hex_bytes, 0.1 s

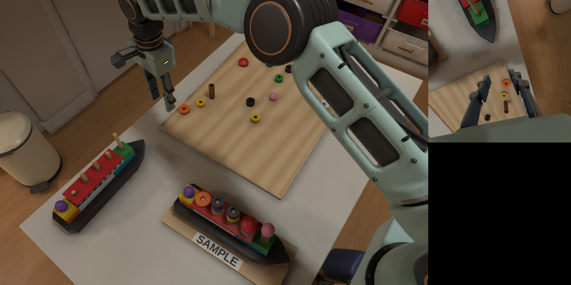R -158 634 568, -1 100 -2, -73 1 69, 52. Base. Camera 767, -2 83 55, 100 2 0

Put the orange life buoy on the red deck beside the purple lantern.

71681788A8077EC816A00800800800
